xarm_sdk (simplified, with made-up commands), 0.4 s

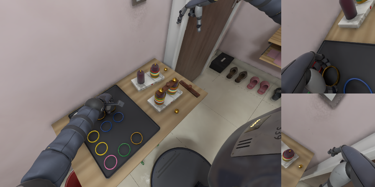R 540 -360 323, 0 0 -100, 100 0 0, 96, tips 15 -12 123, 24 105 124, 6 106 125, -10 40 66, -22 39 60. L 599 141 20, 1 0 -100, -82 57 -1, 53, tips 15 -11 124, 24 -79 125, 6 -79 126, -10 -40 64, -21 -39 57. Base. Camera 209 222 645, 45 -35 -82, -65 -76 -3
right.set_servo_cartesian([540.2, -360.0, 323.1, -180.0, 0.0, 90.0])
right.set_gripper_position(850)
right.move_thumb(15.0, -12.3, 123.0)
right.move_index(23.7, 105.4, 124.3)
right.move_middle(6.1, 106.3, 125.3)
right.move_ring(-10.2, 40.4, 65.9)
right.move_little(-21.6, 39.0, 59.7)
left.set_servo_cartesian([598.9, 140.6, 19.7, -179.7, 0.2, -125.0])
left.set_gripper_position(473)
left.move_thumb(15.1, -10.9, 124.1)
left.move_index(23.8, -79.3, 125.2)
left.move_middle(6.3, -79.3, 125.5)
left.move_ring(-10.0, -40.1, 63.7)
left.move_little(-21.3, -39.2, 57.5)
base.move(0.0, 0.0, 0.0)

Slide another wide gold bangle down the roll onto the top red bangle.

right.set_servo_cartesian([540.1, -359.9, 323.4, -180.1, 0.0, 90.0])
right.move_thumb(14.9, -12.0, 123.1)
right.move_index(23.8, 105.4, 124.3)
right.move_middle(5.4, 106.3, 125.3)
right.move_ring(-10.2, 40.4, 66.2)
right.move_little(-21.1, 39.2, 59.5)
left.set_servo_cartesian([600.2, 99.9, 69.9, -179.5, 0.2, -125.0])
left.set_gripper_position(339)
left.move_thumb(14.9, -17.8, 124.2)
left.move_index(23.7, -76.8, 125.1)
left.move_middle(6.3, -75.2, 124.5)
left.move_ring(-10.0, -40.1, 60.6)
left.move_little(-20.9, -40.0, 54.7)
